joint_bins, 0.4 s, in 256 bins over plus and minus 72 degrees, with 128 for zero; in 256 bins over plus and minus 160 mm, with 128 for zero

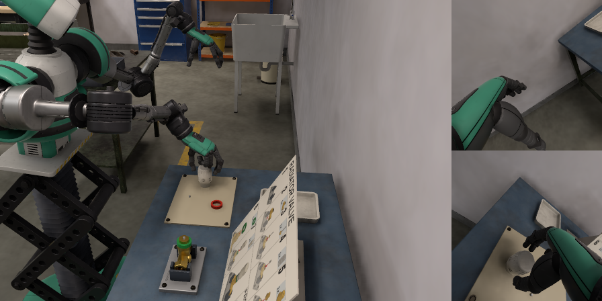R joints 101 15 -113 103 -128 72 -76, 477 38 70, 0 0 -100, 100 -6 0, 57, tips 15 10 125, 24 83 125, 6 83 126, -10 40 66, -22 39 59. L joints 31 47 25 118 54 -115 5, 420 424 299, 0 0 -100, -100 0 0, 96, tips 15 12 123, 21 -106 124, 4 -106 125, -13 -107 122, -28 -104 102. Torso joints 273. Base. Camera 666 -1027 726, -10 87 -48, 99 11 0

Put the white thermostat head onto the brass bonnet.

128 128 128 128 128 128 128 129 128 132 128 128 124 128 128 123 128 128 128 128 128 128 128 128 128 128 128 128 128 128 255 128 128 128 128 128 128 128 128 128 128 128 128 128 128 128 128 128 128 128
